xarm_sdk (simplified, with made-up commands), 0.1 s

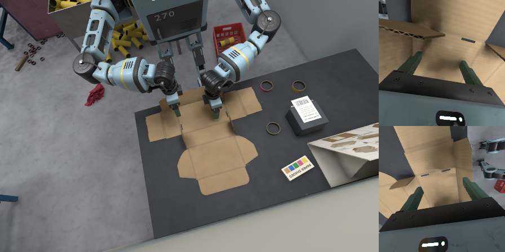R 490 -116 912, 1 1 -100, -100 1 -1, 98. L 511 52 822, 0 -1 -100, 100 0 0, 94. Base. Camera 985 -79 1692, -43 -1 -90, 25 96 -12
right.set_servo_cartesian([489.7, -115.8, 911.6, -179.5, 0.4, -90.3])
right.set_gripper_position(755)
left.set_servo_cartesian([511.1, 52.3, 822.1, -179.9, 0.3, 90.2])
left.set_gripper_position(723)
base.move(0.0, 0.0, 0.0)

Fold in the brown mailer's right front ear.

right.set_servo_cartesian([442.6, -135.4, 914.2, -180.0, 0.4, -90.3])
right.set_gripper_position(640)
left.set_servo_cartesian([511.0, 52.3, 805.1, -180.2, 0.3, 90.3])
left.set_gripper_position(746)
base.move(0.0, -0.1, 0.0)
